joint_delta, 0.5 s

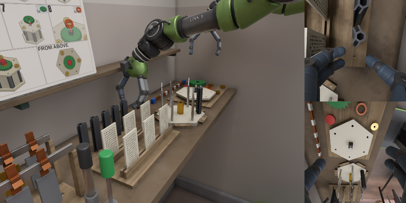R joints 0 -1 99 22 -63 164, 514 -157 202, -6 21 -98, -96 -28 0, 100, tips 0 -59 145, 12 58 147, -12 57 146. L joints -2 10 65 -33 -39 -161, 577 292 92, -2 34 -94, 99 10 2, 33, tips 0 25 146, 12 -24 147, -12 -24 147. Torso joints 842. Base. Camera 134 777 351, 55 -75 -36, -81 -58 -3

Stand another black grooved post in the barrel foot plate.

R500500500500500500501t500501500i500501500m500501500 L534496495514530468501t500500500i500500500m500500500 B500500500
